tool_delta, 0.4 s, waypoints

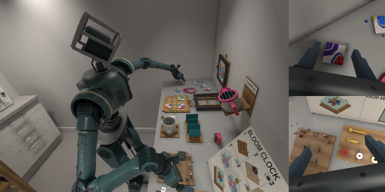R 60 589 317, 56 82 15, 25 0 -97, 110. L 285 701 1375, 47 82 34, 60 -1 -80, 64. Base. Camera 751, -9 52 85, 99 16 0

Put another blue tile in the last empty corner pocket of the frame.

R500500500 L487499520500499501498
